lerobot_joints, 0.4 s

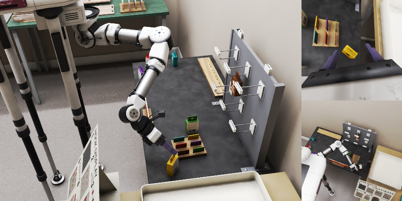R joints 32 96 113 104 -51 -86 23, 461 -536 850, 62 -27 -74, 9 -91 40, 80. Torso joints 654. Base. Camera 211 -1351 1769, 17 76 -62, 97 -26 -5
{"j1.pos": 31.5, "j2.pos": 96.0, "j3.pos": 112.8, "j4.pos": 104.1, "j5.pos": -51.5, "j6.pos": -85.6, "j7.pos": 22.6, "grip.pos": 73, "t1.pos": 654.1, "forward.pos": 0.0, "left.pos": 0.0, "turn_left.pos": 0.0}

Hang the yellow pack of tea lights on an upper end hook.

{"j1.pos": 33.4, "j2.pos": 98.6, "j3.pos": 119.4, "j4.pos": 109.6, "j5.pos": -44.7, "j6.pos": -84.5, "j7.pos": 29.6, "grip.pos": 73, "t1.pos": 649.7, "forward.pos": 0.1, "left.pos": 0.0, "turn_left.pos": 0.0}
